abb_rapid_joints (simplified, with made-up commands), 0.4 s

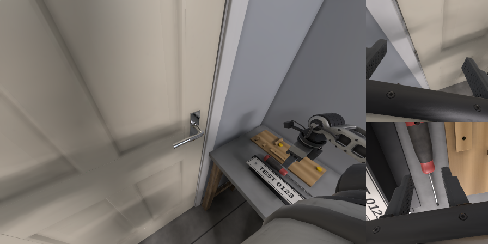R joints -50 53 46 102 -114 86 -21, 202 -560 882, 0 0 -100, 10 -100 0, 42. L joints 97 134 -44 121 -51 79 -29, 222 446 1326, 83 -15 -54, -34 -90 -28, 110. Torso joints 484. Base. Head -26 41. Camera 116 -36 1365, 68 -33 -66, -44 -90 0
T_ROB_R: MoveAbsJ [-50.0,53.0,46.4,102.1,-114.3,85.9,-20.6], v10, fine, tool0;
T_ROB_R: g_MoveTo 41.8;
T_ROB_L: MoveAbsJ [96.7,133.8,-43.7,120.8,-51.0,78.7,-29.0], v10, fine, tool0;
T_ROB_L: g_MoveTo 110.0;
Set_torso [483.6];
Set_base [0.0,0.0,0.0];
Set_head [-25.8,41.2];

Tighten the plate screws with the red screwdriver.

T_ROB_R: MoveAbsJ [-46.7,52.9,37.2,96.9,-116.7,78.8,-22.1], v150, fine, tool0;
Set_head [-25.7,41.2];
